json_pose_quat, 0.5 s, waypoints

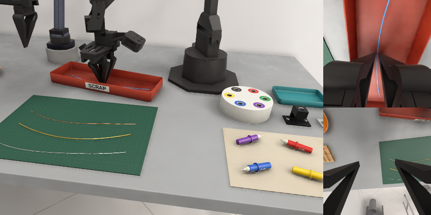R 285 31 147, 3 -1 -100, 5 100 -1, 66. L 172 198 17, 0 0 -100, -99 16 0, 7. Camera 806 422 326, -86 -8 -51, -12 99 4
{"right": {"position": [0.285, 0.031, 0.147], "rotation": [0.013, 0.025, 1.000, -0.005], "gripper": 0.066}, "left": {"position": [0.172, 0.198, 0.017], "rotation": [0.000, 0.648, -0.761, 0.000], "gripper": 0.007}}

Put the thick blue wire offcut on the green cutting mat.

{"right": {"position": [0.286, 0.032, 0.147]}, "left": {"position": [0.173, 0.197, 0.016], "rotation": [0.000, 0.648, -0.761, 0.001], "gripper": 0.000}}
